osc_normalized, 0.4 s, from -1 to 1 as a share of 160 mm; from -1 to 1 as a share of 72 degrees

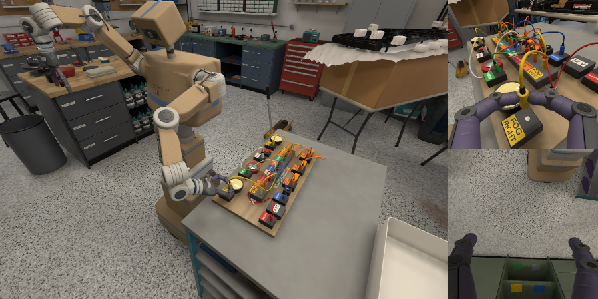R 430 -290 1225, 2 0 -100, 0 100 0, 126, tips 0 -74 146, 0 74 147. L 224 521 930, -84 41 -37, 46 88 -8, 7, tips 0 13 130, 0 -11 130. Base. Camera 706 846 1551, -64 -48 -60, -60 80 0

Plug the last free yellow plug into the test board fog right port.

[0.000, 0.000, 0.000, 0.000, 0.000, 0.000, -1.00, 0.000, 0.000, 0.000, 0.000, 0.000, 0.000, 0.000, 0.000, -0.063, 0.000, 0.000, 0.000, 1.00, 0.000, 0.020, 0.019, 0.000, -0.035, 0.031, 0.000, 0.000, 0.000]
